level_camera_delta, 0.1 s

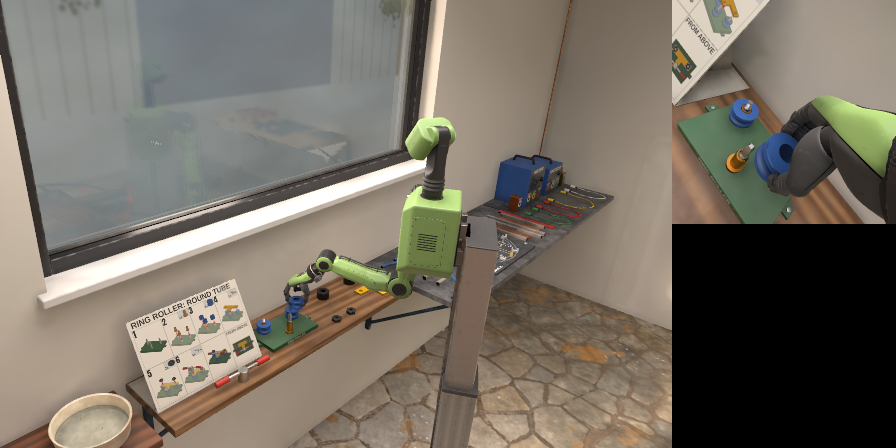R -101 1106 1779, -2 100 0, -95 -2 31, 39, tips 15 19 124, 24 74 125, 6 71 125, -10 43 56. Base. Camera 1243, 2 40 92, 100 -5 0

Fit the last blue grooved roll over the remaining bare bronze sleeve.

R480501474500490499485t501514498i499492499m500496499r500500500 B500500500
